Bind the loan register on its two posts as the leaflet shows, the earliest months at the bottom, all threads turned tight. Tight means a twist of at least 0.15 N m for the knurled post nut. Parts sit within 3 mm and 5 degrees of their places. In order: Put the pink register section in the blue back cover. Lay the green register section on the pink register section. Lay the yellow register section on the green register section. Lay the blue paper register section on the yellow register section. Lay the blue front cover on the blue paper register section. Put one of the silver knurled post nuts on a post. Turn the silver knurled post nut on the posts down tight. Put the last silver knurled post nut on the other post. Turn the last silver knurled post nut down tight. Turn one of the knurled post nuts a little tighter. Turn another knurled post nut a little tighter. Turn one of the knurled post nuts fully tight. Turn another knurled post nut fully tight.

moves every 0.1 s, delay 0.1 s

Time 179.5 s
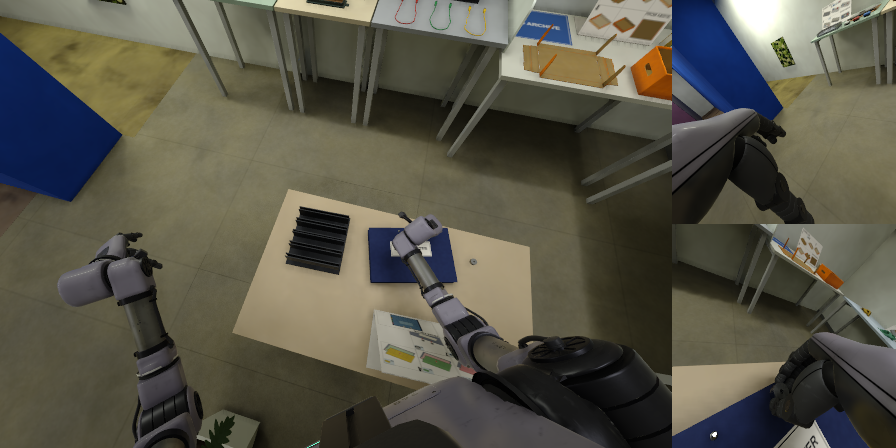C568 R583717329499600501592501539017t515528624i522561625m505560625r488543556l472540551e574650239 L360662292500599515570511430096t515512623i526395624m505394625r484394622l460398603e417640200

R500501499499553500500
R500502499499554500500
R500501499499554500500
R500501499498555500500
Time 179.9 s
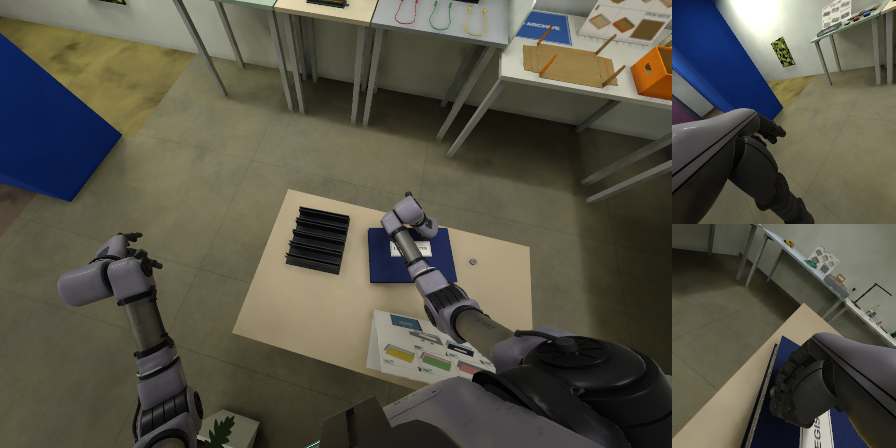C568 R584717328499600502597501474017t515528624i522561625m505560625r488543556l472540551e567648253 L360662292500599515570511430096t515512623i526395624m505394625r484394622l460398603e417640200

R500501498498554500500
R500501498499548500500
R500501499499540500500
R499501499499524501500
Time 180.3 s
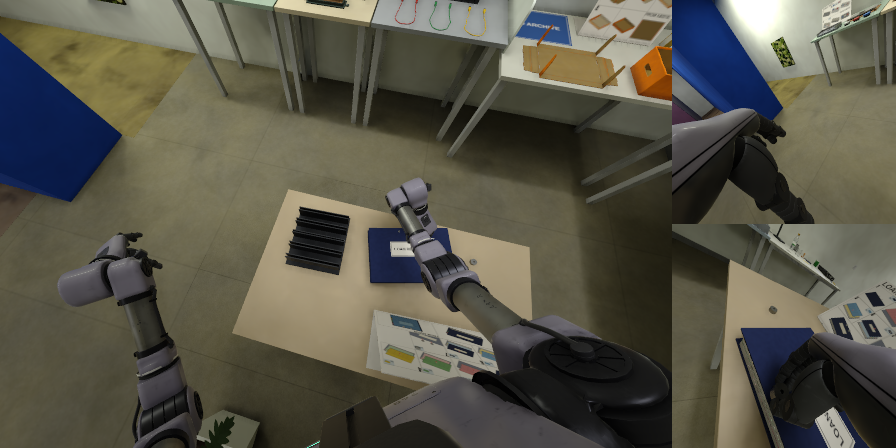C568 R583717328500600501551501414017t515529624i522561625m505560625r488543556l472540551e565638274 L360662292500599515570511430096t515512623i526395624m505394625r484394622l460398603e417640200

hold
hold
R500501499
hold
Rt501513497i500494498m500495498
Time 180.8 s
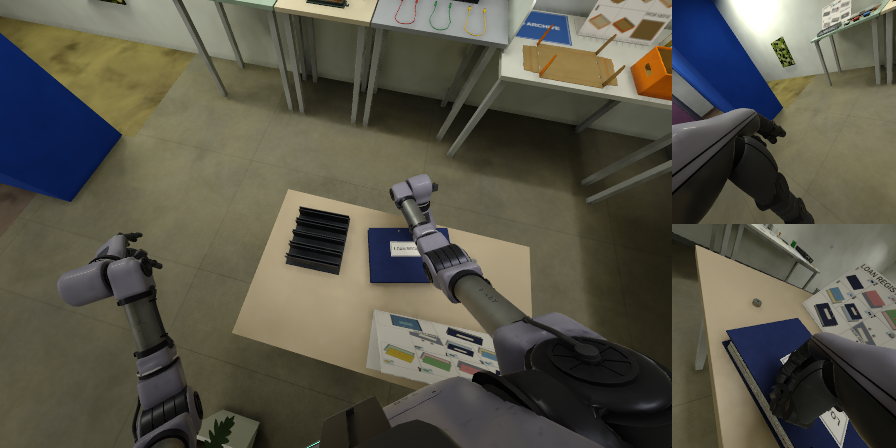C568 R583716328499600501544501410017t515528624i522561625m505560625r488543556l472540551e566637276 L360662292500599515570511430096t515512623i526395624m505394625r484394622l460398603e417640200

R500501499500499500500t500504499i500498499m500498499
R500500499500497500500t500499500i500501500m500501500
R500497499500493500500
R500494499500489500500i500501500m500501500
R500492500500485499500t500500499i500501500m500501500
